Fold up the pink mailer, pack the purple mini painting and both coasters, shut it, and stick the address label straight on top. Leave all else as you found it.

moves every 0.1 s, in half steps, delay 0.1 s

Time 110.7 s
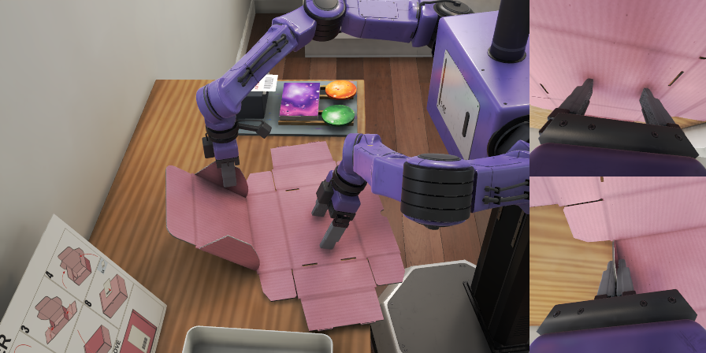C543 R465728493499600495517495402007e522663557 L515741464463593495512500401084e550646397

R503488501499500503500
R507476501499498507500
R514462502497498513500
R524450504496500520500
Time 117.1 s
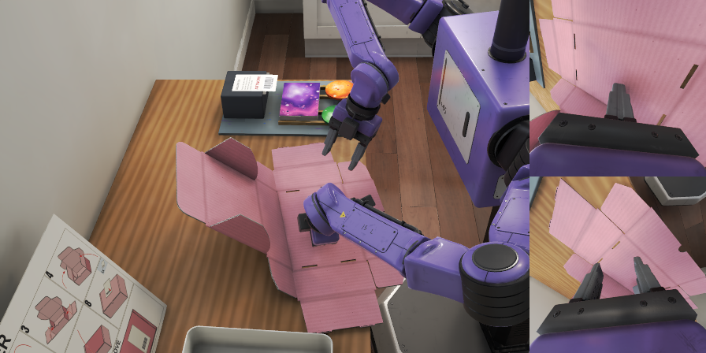C543 R530723496468595497586528458056e531644574 L511738462493582556510557418000e568668371

R573570441524428508500e471526378 L501522502
R570570434525428510500e475534369 L500528500
R558558442520442508500 L500524500
R538536463512462505500 L502516499
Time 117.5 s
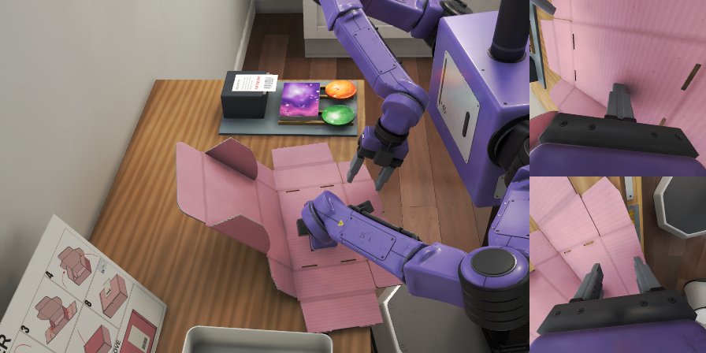C543 R542734486464593497593536500056e526648553 L511741463493582557510558419000e567669371

hold
hold
hold
hold
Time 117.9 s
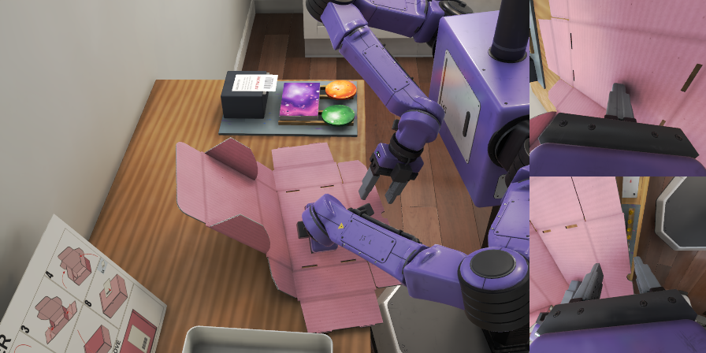C543 R546737483463593496592538512056e526649550 L511741462493581558509558419000e567669371

R494522496
R488540495500502500500
R483540493
R479522495
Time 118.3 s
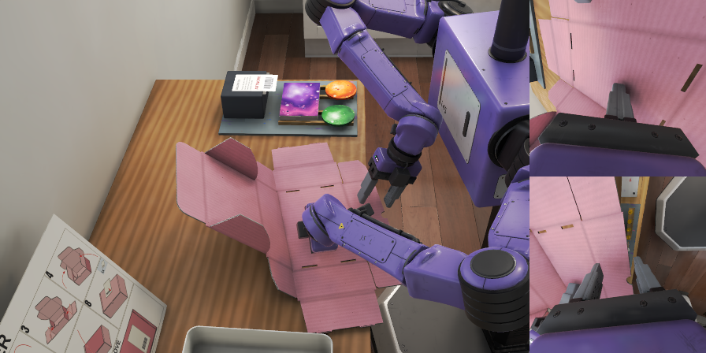C543 R544742483463593496592537511056e525652548 L511741462492581558509558419000e567669371

R480506496
R483500497e494510514
R488494499e496506513
R490486498
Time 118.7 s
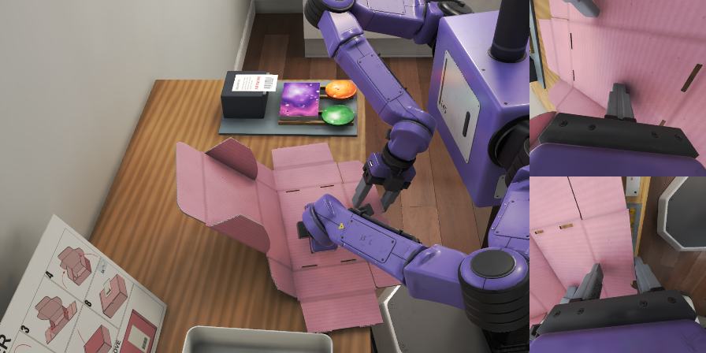C543 R542742482463593496592537511057e525653549 L511741462492581558509558419000e567669371

R490478498
R490470498
R485460496498500501500
R478448496
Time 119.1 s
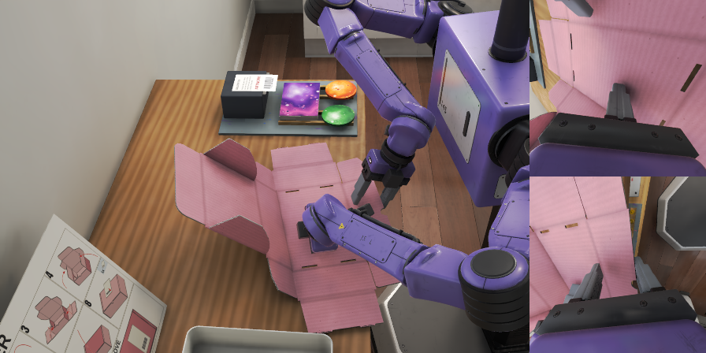C543 R541738482463593496592537511058e525651551 L511741462492581558509558419000e567669371

R463436494e509474536
R451430491e509478540 L503510501
R446444491501500493500
R451462491501502484500
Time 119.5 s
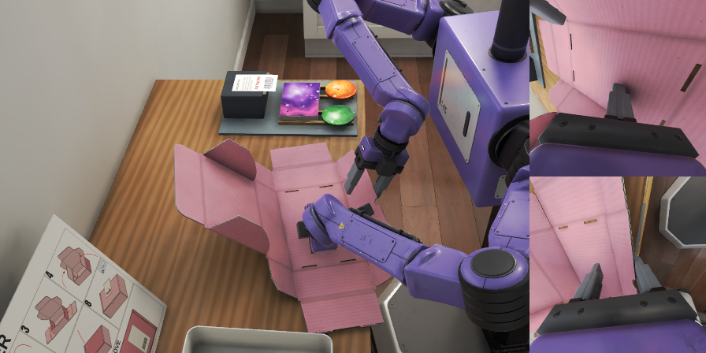C543 R535728482464593496593536512057e527648557 L511741462492581557509558419000e567669371

R458478492502502477500
R459486494502502477500
R451494491500500491500
R439500490499500507500e494516505
